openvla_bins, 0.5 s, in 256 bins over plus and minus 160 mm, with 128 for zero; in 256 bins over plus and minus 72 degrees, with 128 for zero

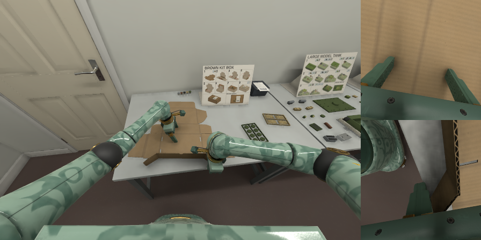R 139 223 571, 0 67 74, 0 -74 67, 0. L -27 78 709, 31 63 71, -3 75 -66, 95. Base. Head 0 49. Camera 1400, 0 -66 -75

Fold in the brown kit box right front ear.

155 101 153 128 128 128 0 128 128 128 128 128 128 223 128 128 128 128 128
